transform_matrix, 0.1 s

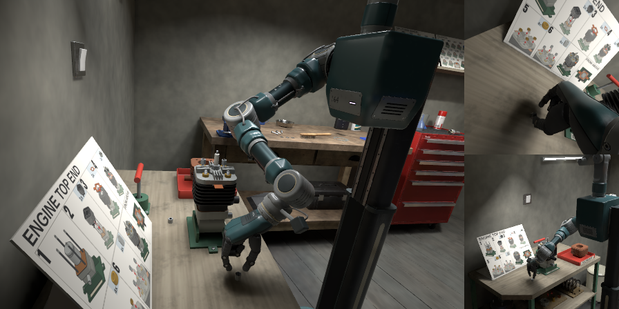R 395 172 838, 0 1 -100, 99 -13 0, 12, tips 15 28 125, 15 66 125, 6 43 74, -10 40 66, -22 39 59. Base. Camera 574 645 1265, -26 -92 -30, -97 23 12
matrix: 0.129 0.992 -0.004 0.395 0.992 -0.129 0.006 0.172 0.005 -0.004 -1.000 0.838; gripper: 0.012; thumb: 0.015 0.028 0.125; index: 0.015 0.066 0.125; middle: 0.006 0.043 0.074; ring: -0.010 0.040 0.066; little: -0.022 0.039 0.059
base: 0.000 0.000 0.000

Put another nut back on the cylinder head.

matrix: 0.142 0.990 -0.004 0.395 0.990 -0.142 0.006 0.172 0.005 -0.004 -1.000 0.835; index: 0.015 0.065 0.126; little: -0.021 0.039 0.059
